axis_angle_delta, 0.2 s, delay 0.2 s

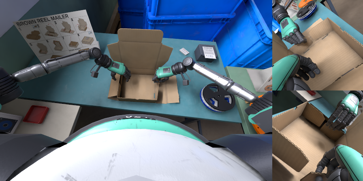R 418 -140 36, 1 15 -99, 7 99 15, 0, tips 14 37 106, 20 50 107, 6 45 63, -10 43 56, -22 42 51. L 417 94 74, -1 -3 -100, 6 100 -3, 62, tips 14 -6 124, 21 -83 125, 4 -83 125, -12 -84 121, -28 -85 109. Base. Head 0 63. Camera 67 1 626, 44 0 -90, 0 -100 0

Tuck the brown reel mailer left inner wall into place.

right position: -0.2 -0.2 -0.9; rotation: -0.28 0.90 -0.34 0.4; thumb: 0.6 2.2 -1.4; index: 0.4 -2.0 -1.5; middle: 0.0 0.0 0.0; ring: 0.0 0.0 0.0; little: 0.0 0.0 0.0
left position: 0.1 0.1 -0.5; gripper: 5.6; thumb: 0.0 -0.3 0.0; index: 0.0 0.4 0.0; middle: 0.0 0.4 0.0; ring: 0.0 0.4 0.0; little: 0.0 0.4 0.0
